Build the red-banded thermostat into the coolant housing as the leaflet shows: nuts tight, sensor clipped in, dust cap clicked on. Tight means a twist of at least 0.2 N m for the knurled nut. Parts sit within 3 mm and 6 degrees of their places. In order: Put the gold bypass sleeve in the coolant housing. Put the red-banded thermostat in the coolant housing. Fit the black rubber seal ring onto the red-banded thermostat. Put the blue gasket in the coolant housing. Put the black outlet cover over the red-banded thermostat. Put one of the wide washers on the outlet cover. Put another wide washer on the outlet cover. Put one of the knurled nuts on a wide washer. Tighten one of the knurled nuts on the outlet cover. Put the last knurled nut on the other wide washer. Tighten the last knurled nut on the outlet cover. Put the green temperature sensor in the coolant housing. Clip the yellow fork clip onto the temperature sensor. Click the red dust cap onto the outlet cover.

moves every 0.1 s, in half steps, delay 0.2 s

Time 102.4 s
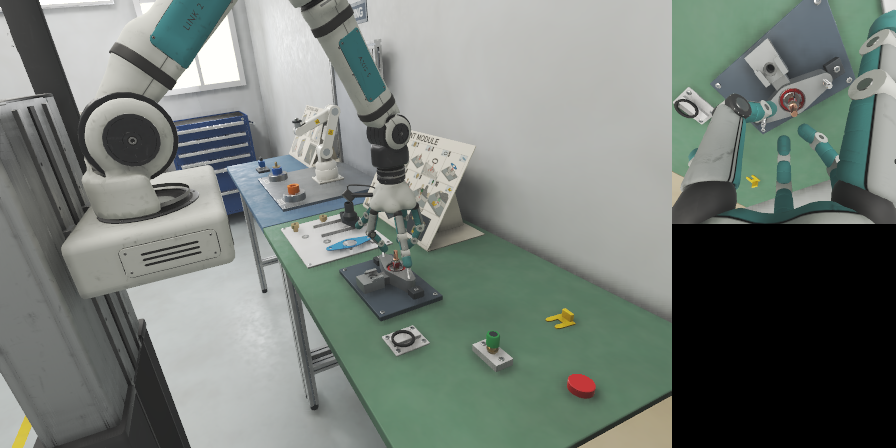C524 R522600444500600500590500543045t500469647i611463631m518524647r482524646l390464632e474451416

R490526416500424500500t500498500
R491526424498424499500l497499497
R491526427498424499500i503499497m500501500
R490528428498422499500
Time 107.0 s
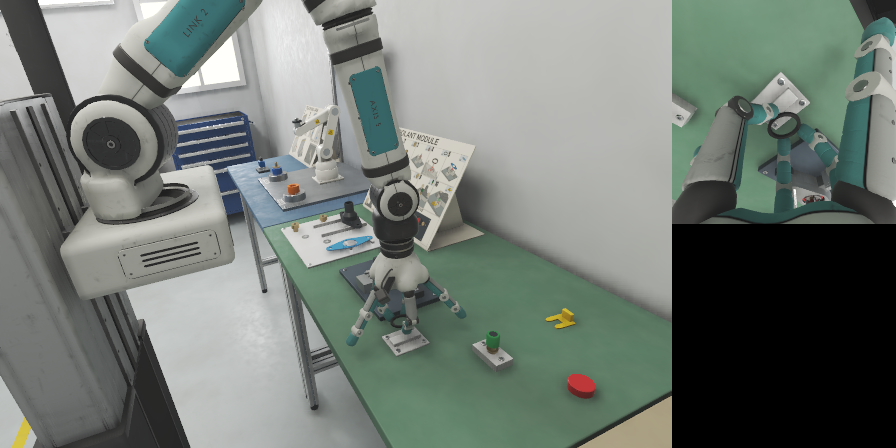C524 R519618406500600500488500599035t500476646i608465634m514521646r484521646l394466635e487458401

R505464565502576501500
R505464565500576500500t500501500
R507464566500576500500
R506466568503576500500
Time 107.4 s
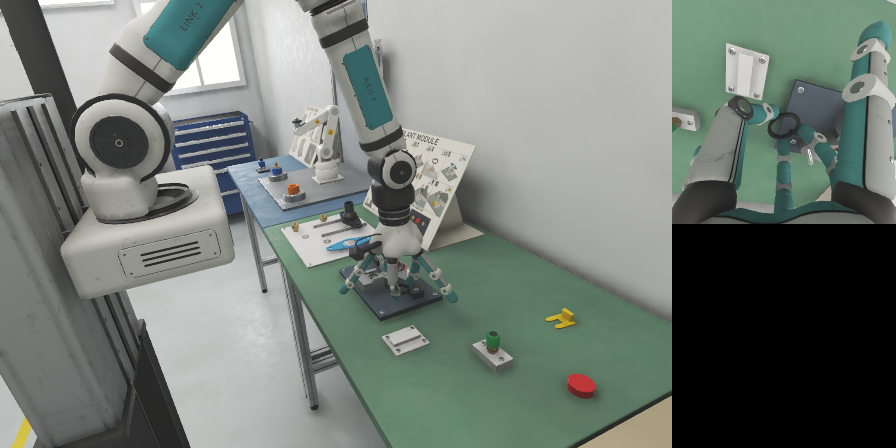C524 R520610421500600500543500590034t500476646i606465635m514521646r484521646l394466635e481454409

R507466572503574500500
R507472585502566501500m499498499
R509486591502554501500
R506518573502530501500
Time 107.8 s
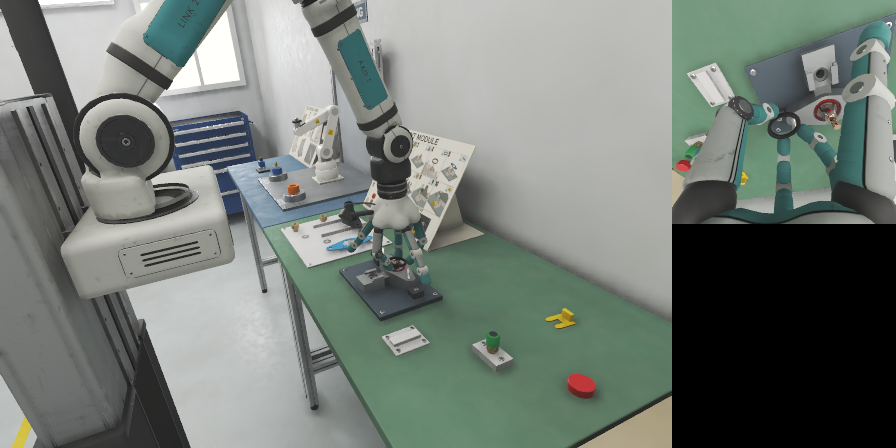C524 R522603437500600500584500554034t500476646i606465635m514521646r484521646l394466635e476452415

R504546545501510498500
R502552520
R500538503m500498500
R498520496
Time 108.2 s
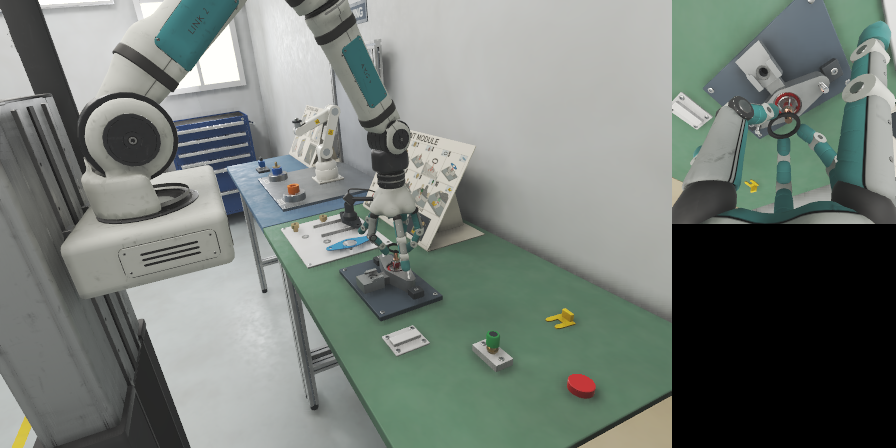C524 R523609452500600499593500537034t500476646i606465635m514520646r484521646l394466635e479460424

Rt500502499
hold
hold
hold
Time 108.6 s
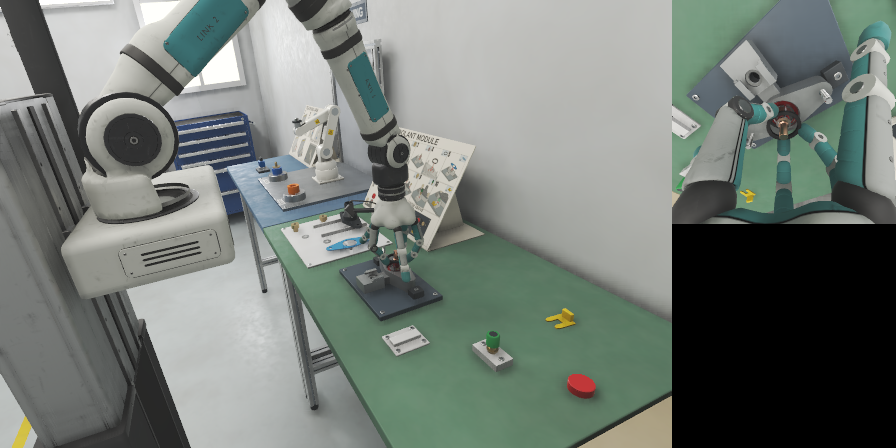C524 R523613452501600500593499537037t500475647i606465635m516521647r483522646l394466635e481461424

R500500497502500501500
R500504497
R500508497
R498510499
R497510497
